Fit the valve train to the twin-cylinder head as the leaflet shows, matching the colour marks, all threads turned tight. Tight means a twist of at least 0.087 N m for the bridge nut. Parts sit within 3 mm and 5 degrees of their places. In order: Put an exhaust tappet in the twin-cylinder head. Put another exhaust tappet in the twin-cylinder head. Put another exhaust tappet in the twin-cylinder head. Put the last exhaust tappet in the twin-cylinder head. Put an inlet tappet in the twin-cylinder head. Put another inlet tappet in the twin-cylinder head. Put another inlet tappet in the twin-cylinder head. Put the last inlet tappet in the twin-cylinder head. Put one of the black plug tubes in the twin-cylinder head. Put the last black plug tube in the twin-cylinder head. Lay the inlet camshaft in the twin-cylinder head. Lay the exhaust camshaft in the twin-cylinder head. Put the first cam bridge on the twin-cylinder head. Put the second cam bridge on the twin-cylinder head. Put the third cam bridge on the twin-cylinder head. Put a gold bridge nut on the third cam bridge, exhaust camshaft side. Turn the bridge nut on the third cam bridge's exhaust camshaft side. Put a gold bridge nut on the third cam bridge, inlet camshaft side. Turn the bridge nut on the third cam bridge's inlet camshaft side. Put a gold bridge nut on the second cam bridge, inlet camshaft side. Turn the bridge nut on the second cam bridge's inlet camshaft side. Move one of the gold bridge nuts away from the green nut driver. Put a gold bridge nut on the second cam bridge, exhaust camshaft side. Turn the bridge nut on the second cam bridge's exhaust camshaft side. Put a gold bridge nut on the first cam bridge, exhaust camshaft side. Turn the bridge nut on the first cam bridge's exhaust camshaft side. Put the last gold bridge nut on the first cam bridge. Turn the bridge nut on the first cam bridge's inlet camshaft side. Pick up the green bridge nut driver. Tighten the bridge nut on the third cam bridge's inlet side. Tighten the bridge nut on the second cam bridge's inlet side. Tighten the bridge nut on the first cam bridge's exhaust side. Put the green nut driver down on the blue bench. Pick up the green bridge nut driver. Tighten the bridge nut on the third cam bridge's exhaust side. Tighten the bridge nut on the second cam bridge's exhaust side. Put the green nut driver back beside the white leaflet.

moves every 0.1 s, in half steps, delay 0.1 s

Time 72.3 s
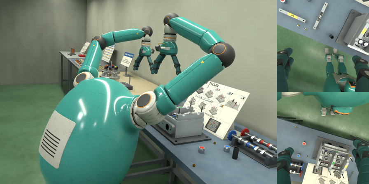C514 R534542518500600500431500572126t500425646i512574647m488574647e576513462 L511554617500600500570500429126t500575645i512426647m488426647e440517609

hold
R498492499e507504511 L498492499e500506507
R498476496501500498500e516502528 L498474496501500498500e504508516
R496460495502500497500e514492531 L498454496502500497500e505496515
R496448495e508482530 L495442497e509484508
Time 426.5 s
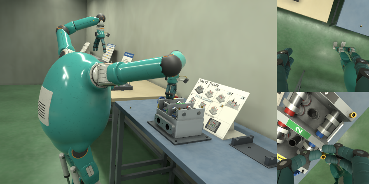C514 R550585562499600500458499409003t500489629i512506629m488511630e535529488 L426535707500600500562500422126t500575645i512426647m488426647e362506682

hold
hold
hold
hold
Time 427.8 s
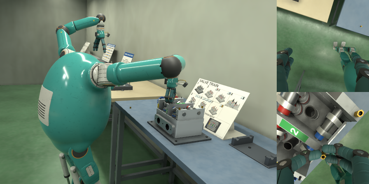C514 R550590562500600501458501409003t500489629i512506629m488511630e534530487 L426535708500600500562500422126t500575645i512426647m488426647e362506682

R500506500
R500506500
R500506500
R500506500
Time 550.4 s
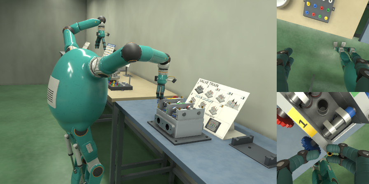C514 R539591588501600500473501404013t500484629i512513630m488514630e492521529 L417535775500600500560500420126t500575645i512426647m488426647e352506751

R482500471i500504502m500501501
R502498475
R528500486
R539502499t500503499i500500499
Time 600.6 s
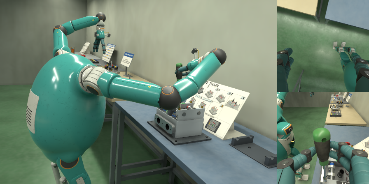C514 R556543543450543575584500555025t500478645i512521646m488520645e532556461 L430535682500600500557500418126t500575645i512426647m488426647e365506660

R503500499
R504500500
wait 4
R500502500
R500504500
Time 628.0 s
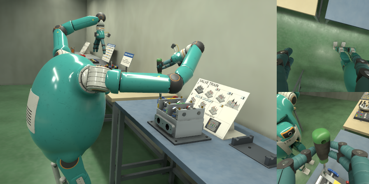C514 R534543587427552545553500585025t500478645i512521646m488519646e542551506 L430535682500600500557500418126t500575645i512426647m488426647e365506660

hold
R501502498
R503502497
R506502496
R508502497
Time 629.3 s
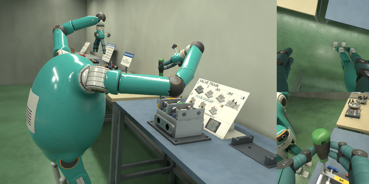C514 R537543585437552557567501574025t500478645i512521646m488519646e542553497 L430535682500600500557500418126t500575645i512426647m488426647e365506660

R500500500500534500500
R500498500500534500500
R500498500500534500500
R498500499500534500500
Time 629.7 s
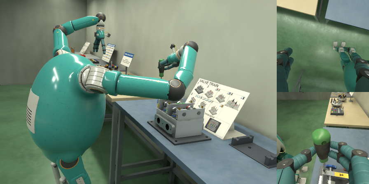C514 R537543586454552572584501554025t500478645i512521646m488519646e541554486 L430535682500600500557500418126t500575645i512426647m488426647e365506660

R500500500500534500500
R500502500500534500500
R500502500500534500500
R500502500498534499500
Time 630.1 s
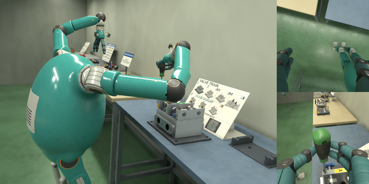C514 R537543586473552581595501531025t500479645i512521646m488519646e539552476 L430535682500600500557500418126t500575645i512426647m488426647e365506660

R501500498498526499500
R501502498500516500500t500526488i500477490m500478490
R500502500500514500500
R500500500500514500500
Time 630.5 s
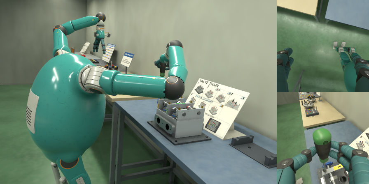C514 R537543586489552585599501513025t500479644i512522646m488520647e537548471 L430535682500600500557500418126t500575645i512426647m488426647e365506660

R500500500500512500500
R500500500498512499500
R500500500498514499500
R500500500499514502500
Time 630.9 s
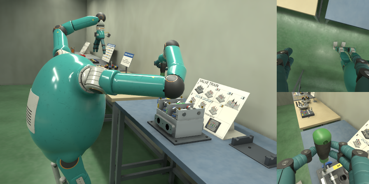C514 R538543586496552585600500505025t500479644i512522647m488520647e536546470 L430535682500600500557500418126t500575645i512426647m488426647e365506660

R501500498499514502500
R503502499500514500500
R500500500500512500500t500524489i500475490m500481492
R499500502500514500500
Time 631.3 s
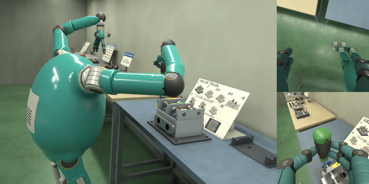C514 R538543586504552585600501495023t500480644i512523647m488518645e535544469 L430535682500600500557500418126t500575645i512426647m488426647e365506660

R499500502500524500500
R500500500500530500500
R500500500500524500500
R500500500500518500500
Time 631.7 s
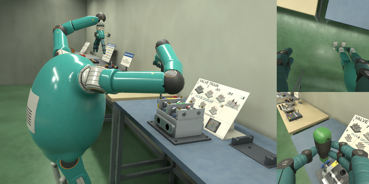C514 R538543586516552584598501480023t500481643i512523647m488519646e535541469 L430535682500600500557500418126t500575645i512426647m488426647e365506660

R500502500500514500500t500521491i500473488m500479491
R500502500500514500500
R502502501500514500500
R500500500500514500500
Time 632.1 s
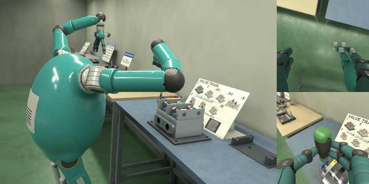C514 R538543586525552582595501470022t500482643i512523647m488519646e536540470 L430535682500600500557500418126t500575645i512426647m488426647e365506660

R500500500500514500500
R502502501500514500500
R500500500500498500500
hold
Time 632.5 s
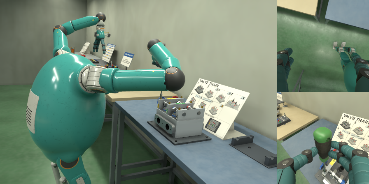C514 R538543587532552579592501462022t500482643i512523647m488519646e536539472 L430535682500600500557500418126t500575645i512426647m488426647e365506660

hold
hold
hold
R500500500500516500500
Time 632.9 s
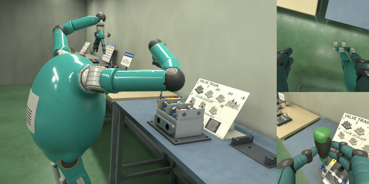C514 R538543586529552580594501465022t500482643i512523647m488519646e536540471 L430535682500600500557500418126t500575645i512426647m488426647e365506660

R500500500500530500500
R500500500500524500500
Rt500521492
hold
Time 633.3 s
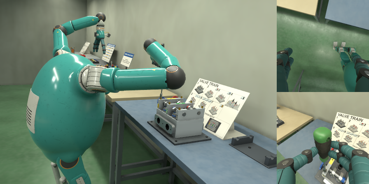C514 R538543586540552575588501453022t500482643i512523647m488519646e537538475 L430535682500600500557500418126t500575645i512426647m488426647e365506660

hold
R501500498501500498500
R498500495503494497500
R495500492506488496500
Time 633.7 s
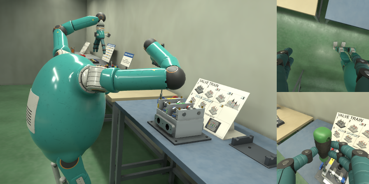C514 R538543586539552576589501454022t500482643i512523647m488519646e537539475 L430535682500600500557500418126t500575645i512426647m488426647e365506660

R495500490506486496500
R497498492505492498500
R499494497503498499500
R499490502
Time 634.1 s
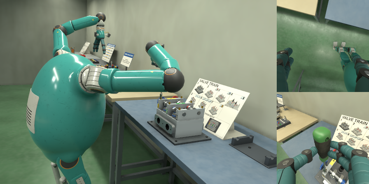C514 R537543584533548581592501462022t500481644i512522647m488518646e535540468 L430535681500600500557500418126t500575645i512426647m488426647e365506660

R499488502
R500488500
hold
Rt500524490m500482492
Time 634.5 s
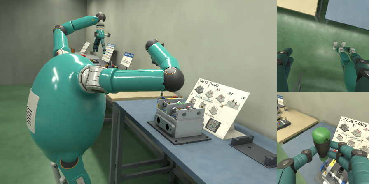C514 R537541585533547581592501462023t500479645i512521646m488517645e535539469 L430535681501600500557500418126t500575645i512426647m488426647e364506660

hold
hold
hold
hold
hold
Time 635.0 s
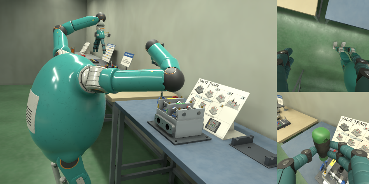C514 R537541585534548581592501462023t500479645i512521646m488517645e535539469 L430535682500600500557500418126t500575645i512426647m488426647e365506660

hold
R512492507500490500500
R527484515497480501500
R543486523497470501500
R555490530497460501500
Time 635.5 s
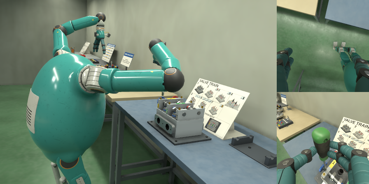C514 R540540586528549583595501468023t500479645i512521646m488517645e535540469 L430535682500600500557500418126t500575645i512426647m488426647e365506660

R566494534496454500500
R569494537496448499500
R565498538498450499500
R561500536498454499500
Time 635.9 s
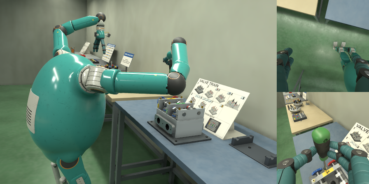C514 R553538594498551586600501502023t500479645i512521646m488517645e539546480 L430535681500600500557500418126t500575645i512426647m488426647e365506660

R554500532499458497500
R547502527499464497500
R543504523499468497500
R535504520499474497500t500525489i500476489m500483493
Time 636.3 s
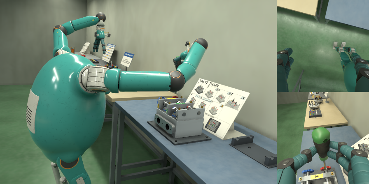C514 R564539601471552580594501534023t500479645i512521646m488517645e542546502 L430535682500600500557500418126t500575645i512426647m488426647e365506660

R527504515499482497500
R515502506498490499500
hold
hold
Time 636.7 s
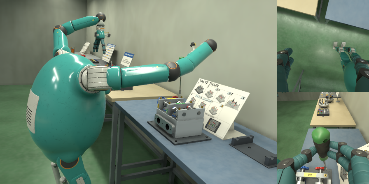C514 R569540604458553574587501549023t500479645i512521646m488517645e539538519 L430535682500600500557500418126t500575645i512426647m488426647e365506660

R500500500
hold
R500498500499502497500
R503494499495500496500
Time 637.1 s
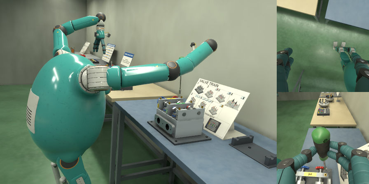C514 R569540604459554574588501548023t500479645i512520646m488517645e539538519 L430535682500600500557500418126t500575645i512426647m488426647e365506660

R503490497491500495500
R501496498490500494500
R503508497490500492500
hold
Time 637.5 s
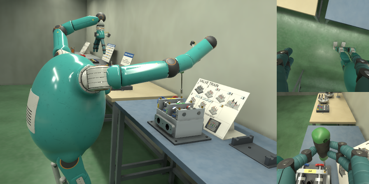C514 R570539604461559571588500548023t500479645i512520646m488517645e538535521 L430535682500600500557500418126t500575645i512426647m488426647e365506660

hold
hold
hold
R491506501
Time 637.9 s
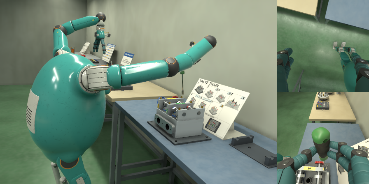C514 R570540603463562569588499548023t500479645i512520646m488517645e538534521 L430535682500600500557500418126t500575645i512426647m488426647e365506660

R482512502
R487512499
R496508499
hold
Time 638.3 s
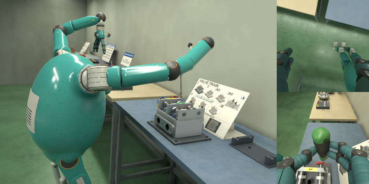C514 R568542603463562569588499548023t500479645i512520646m488517645e539538517 L430535681500600500557500418126t500575645i512426647m488426647e365506660

hold
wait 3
R500502500
R500504500
R500504500
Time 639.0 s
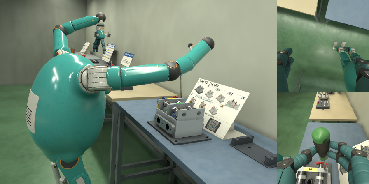C514 R568543603463562569588499548023t500479645i512520646m488517645e539538517 L430535682500600500557500418126t500575645i512426647m488426647e365506660

R501502498
R501502496m500484494
R501502496
R502504494
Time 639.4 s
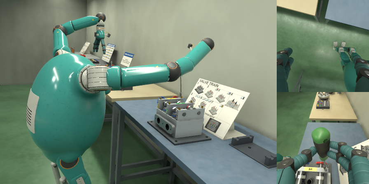C514 R568543603463561569588499548023t500479645i512520646m488517645e539539517 L430535682500600500557500418126t500575645i512426647m488426647e365506660

R503502493
R505502493
R504502495499504502500
R504502495497514501500
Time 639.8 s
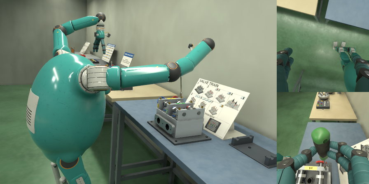C514 R568543602462561570588499548022t500479645i512520646m488516645e540539516 L430535682500600500557500418126t500575645i512426647m488426647e365506660

R503502497498522499500
R503502499500530500500
R502500501500534500500
R501500503498534499500
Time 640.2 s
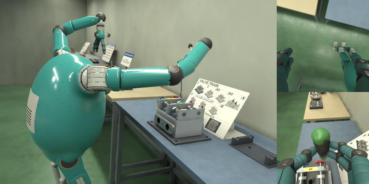C514 R569543602473561574594499534022t500479645i512520646m488516646e541543508 L430535682500600500557500418126t500575645i512426647m488426647e365506660

R499500504498534499500
R499502504500534500500
R501502503500536500500
R502500501500536500500
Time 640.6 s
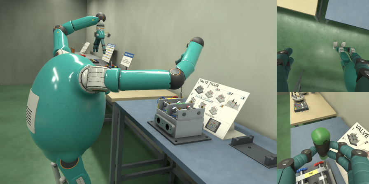C514 R569543602494561579600499509022t500479645i512520646m488516646e542544499 L430535682500600500557500418126t500575645i512426647m488426647e365506660

R501500503500534500500
R501502503500534500500
R501500503500534500500
R499500502499534502500
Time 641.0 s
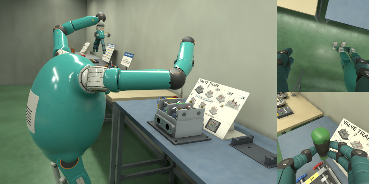C514 R570543603515561578598499482022t500479645i512520646m488517646e541543494 L430535682500600500557500418126t500575645i512426647m488426647e365506660

R499500502499534502500
R501500503500534500500
R501498503500534500500
R501498503500534500500
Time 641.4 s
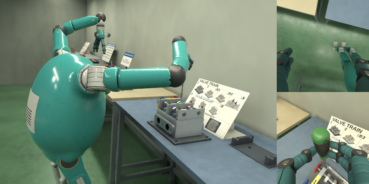C514 R571543603534562571590500457022t500479645i512520646m488517646e541540495 L430535682500600500557500418126t500575645i512426647m488426647e365506660

R501500503500536500500
R501500503500534500500
R501502503500534500500
R502502501500536500500
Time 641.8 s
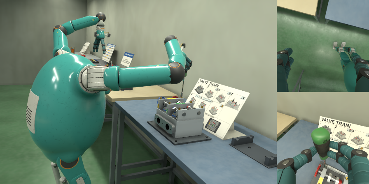C514 R572543604551562560576500436022t500479645i512520646m488517646e541537499 L430535682500600500557500418126t500575645i512426647m488426647e365506660

R502502501497536501500
R501504503499534502500
R502504501500534500500
R502504501500536500500
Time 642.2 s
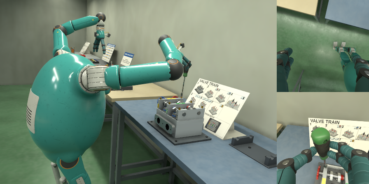C514 R572543604565562545557500418022t500479645i512520646m488517646e540535508 L430535682500600500557500418126t500575645i512426647m488426647e365506660

R502504501499536502500
R504502501497536501500
R502502501498530499500
R502502501500522500500
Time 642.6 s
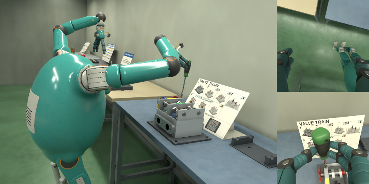C514 R573543603574562526534499406022t500480645i512521646m488517646e538533518 L430535682500600500557500418126t500575645i512426647m488426647e365506660

R500500500500492500500
hold
hold
hold
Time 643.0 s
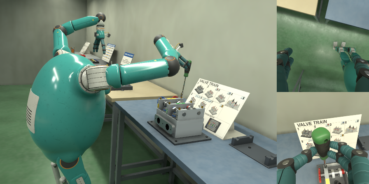C514 R573543603575562526533499406022t500480645i512521646m488517646e538533518 L430535681500600500557500418126t500575645i512426647m488426647e365506660

hold
R502500501500518500500
R503500499500530500500
R502500501500522500500
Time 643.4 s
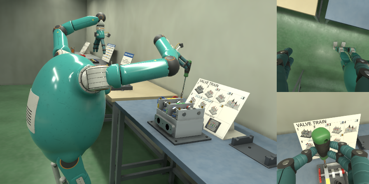C514 R573543603576562521528500404022t500480645i512521646m488517646e538533520 L430535681500600500557500418126t500575645i512426647m488426647e365506660

R500500500
hold
hold
hold
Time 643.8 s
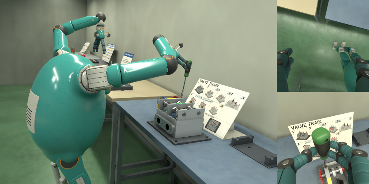C514 R573543603577562515519499402022t500480644i512521646m488517646e536532524 L430535682500600500557500418126t500575645i512426647m488426647e365506660

hold
R502500501
hold
R502500501500504500500
hold
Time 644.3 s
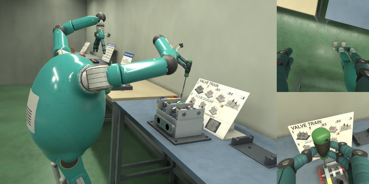C514 R574543603577562515519500402022t500480644i512521646m488517646e536532524 L430535682500600500557500418126t500575645i512426647m488426647e365506660

hold
hold
R498500499500500500500
R492500499500494496500m500483492
R490500498500490494500
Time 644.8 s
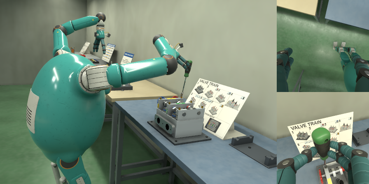C514 R574543603577562515519499402022t500480644i512521646m488517646e536532524 L430535682500600500557500418126t500575645i512426647m488426647e365506660

R490500498502488494500
R490498498501488496500
R494494500
R499490502e500488496
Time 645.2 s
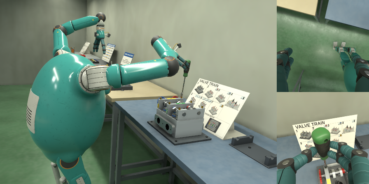C514 R571543603578558522528499404022t500480644i512521646m488517646e538533520 L430535682500600500557500418126t500575645i512426647m488426647e365506660

R501490503500500500500e499488497
R502490501
hold
hold
